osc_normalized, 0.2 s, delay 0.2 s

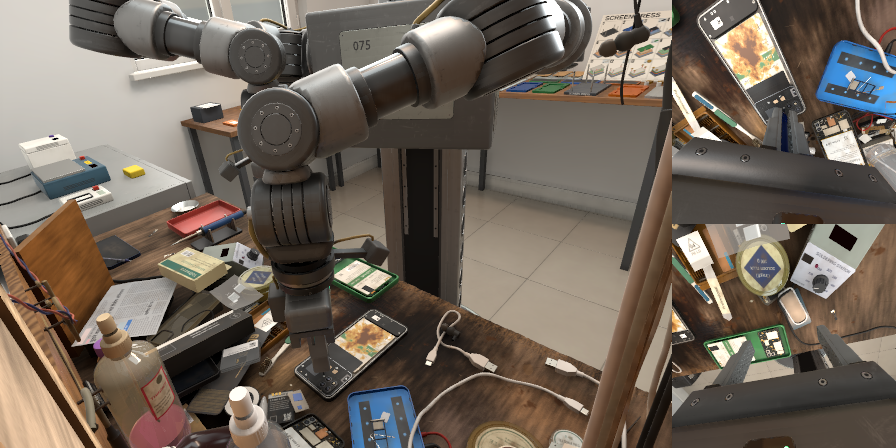R 370 -140 92, 0 0 -100, -41 -91 0, 88. L 595 15 43, 0 0 -100, 89 45 0, 8. Base. Camera 912 215 425, -80 -39 -47, -38 92 -11

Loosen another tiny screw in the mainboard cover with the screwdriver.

[0.000, 0.000, 0.000, 0.000, 0.000, 0.000, -0.60, 0.000, 0.001, 0.000, -0.013, -0.007, 0.357, 1.00, 0.000, 0.000, 0.000]
